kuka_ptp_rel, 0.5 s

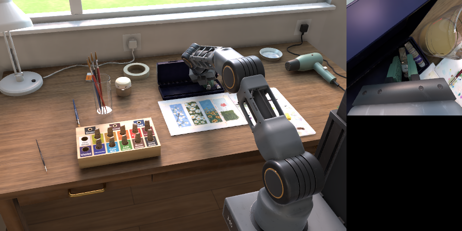R joints 84 57 57 -36 58 49, 36 -651 26, -48 -27 -84, -82 47 32, 17. Torso joints 331. Base. Camera 525 496 794, -23 -76 -61, -96 27 3

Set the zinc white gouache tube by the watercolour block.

PTP_REL {A1 -0.48, A2 -0.12, A3 0.07, A4 0.02, A5 0.34, A6 0.36}
GRIP(32.2)
